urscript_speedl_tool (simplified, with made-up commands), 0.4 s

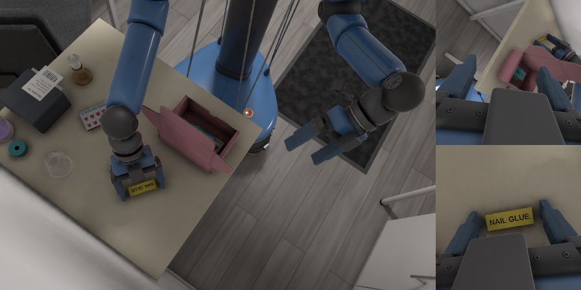R -94 880 166, 17 87 -47, -94 0 -34, 92. L 275 690 222, -60 74 -31, -80 -59 11, 94. Base. Camera 898, 11 94 31, 99 -12 0

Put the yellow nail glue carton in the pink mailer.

right: speedl(in_tool([0.001, 0.000, 0.001, 0.00, 0.00, 0.00]), a=5)
right: rq_move(71)
left: speedl(in_tool([0.000, 0.000, 0.000, 0.00, 0.00, 0.00]), a=5)
left: rq_move(0)
set_base([0.000, 0.000, 0.000])
